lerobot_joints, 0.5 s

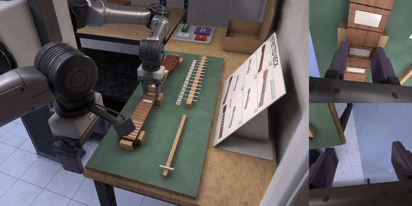R joints 117 68 -101 129 -74 94 -119, 380 -301 274, 0 0 -100, 0 -100 0, 94. L joints 71 49 -86 133 74 -91 -8, 364 176 81, 0 0 -100, 100 -2 0, 40. Torso joints 335. Base. Camera 606 -572 638, -23 75 -62, 96 29 -1
{"right_j1.pos": 116.7, "right_j2.pos": 67.5, "right_j3.pos": -101.3, "right_j4.pos": 128.8, "right_j5.pos": -73.8, "right_j6.pos": 94.1, "right_j7.pos": -119.2, "right_grip.pos": 100, "left_j1.pos": 70.8, "left_j2.pos": 48.8, "left_j3.pos": -85.6, "left_j4.pos": 132.7, "left_j5.pos": 74.0, "left_j6.pos": -91.2, "left_j7.pos": -8.1, "left_grip.pos": 43, "t1.pos": 335.5, "forward.pos": 0.0, "left.pos": 0.0, "turn_left.pos": 0.0}

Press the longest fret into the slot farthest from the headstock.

{"right_j1.pos": 116.7, "right_j2.pos": 67.5, "right_j3.pos": -101.3, "right_j4.pos": 128.8, "right_j5.pos": -73.8, "right_j6.pos": 94.1, "right_j7.pos": -119.2, "right_grip.pos": 100, "left_j1.pos": 71.4, "left_j2.pos": 48.8, "left_j3.pos": -84.9, "left_j4.pos": 133.1, "left_j5.pos": 75.2, "left_j6.pos": -91.9, "left_j7.pos": -7.9, "left_grip.pos": 43, "t1.pos": 335.4, "forward.pos": 0.0, "left.pos": -0.2, "turn_left.pos": 0.0}
